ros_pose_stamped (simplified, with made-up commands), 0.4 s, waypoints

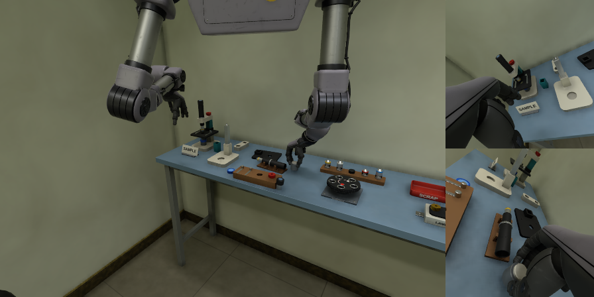R 322 -199 43, 0 0 -100, 84 54 0, 25, tips 15 27 124, 22 67 125, 5 68 125, -12 41 58, -27 38 54. L 331 301 256, 0 -1 -100, -99 14 -1, 96, tips 15 12 123, 26 -105 124, 5 -106 125, -16 -106 122, -40 -102 103. Base. Camera -775 1 561, 92 10 -37, 9 -100 -4
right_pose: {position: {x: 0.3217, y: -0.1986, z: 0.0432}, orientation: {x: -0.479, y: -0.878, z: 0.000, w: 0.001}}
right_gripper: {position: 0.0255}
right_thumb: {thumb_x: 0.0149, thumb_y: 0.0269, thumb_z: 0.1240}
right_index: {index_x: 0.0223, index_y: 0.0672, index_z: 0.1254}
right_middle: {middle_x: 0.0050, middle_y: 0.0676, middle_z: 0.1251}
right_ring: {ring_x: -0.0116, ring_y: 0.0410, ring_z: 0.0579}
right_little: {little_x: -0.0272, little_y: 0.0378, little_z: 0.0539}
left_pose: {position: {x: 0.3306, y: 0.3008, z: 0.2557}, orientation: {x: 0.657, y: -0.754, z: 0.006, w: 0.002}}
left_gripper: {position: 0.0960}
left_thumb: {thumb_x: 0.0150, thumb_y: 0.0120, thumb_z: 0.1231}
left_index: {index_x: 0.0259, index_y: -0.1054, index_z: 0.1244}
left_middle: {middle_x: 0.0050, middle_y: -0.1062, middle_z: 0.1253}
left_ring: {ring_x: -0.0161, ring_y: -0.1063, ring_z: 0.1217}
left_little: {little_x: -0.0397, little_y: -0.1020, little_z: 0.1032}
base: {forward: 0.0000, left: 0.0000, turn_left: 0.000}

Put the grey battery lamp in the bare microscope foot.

right_pose: {position: {x: 0.2669, y: -0.2097, z: 0.0789}, orientation: {x: -0.318, y: -0.948, z: 0.001, w: -0.001}}
right_gripper: {position: 0.0105}
right_thumb: {thumb_x: 0.0199, thumb_y: 0.0609, thumb_z: 0.1100}
right_index: {index_x: 0.0213, index_y: 0.0497, index_z: 0.1194}
right_middle: {middle_x: 0.0050, middle_y: 0.0501, middle_z: 0.1176}
right_ring: {ring_x: -0.0115, ring_y: 0.0417, ring_z: 0.0564}
right_little: {little_x: -0.0274, little_y: 0.0395, little_z: 0.0510}
left_pose: {position: {x: 0.3305, y: 0.3006, z: 0.2557}, orientation: {x: 0.657, y: -0.754, z: 0.006, w: 0.002}}
